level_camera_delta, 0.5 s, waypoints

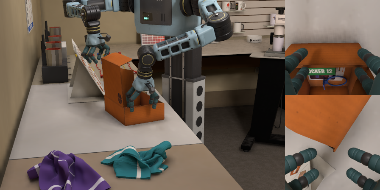R -207 350 1872, 8 100 4, -58 8 -81, 43, tips 19 -30 114, 19 30 114, -19 30 114, -19 -30 114. L -12 490 1661, -10 96 25, -92 0 -39, 81, tips 19 49 131, 19 -48 131, -19 -50 131, -19 48 131. Base. Camera 575, 0 26 97, 100 2 0

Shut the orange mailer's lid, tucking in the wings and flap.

R503524499499500500499t500500500i500500500m500500500r500500500 L502510500499501499499t500500500i500500500m500504502r500501500 B500500500
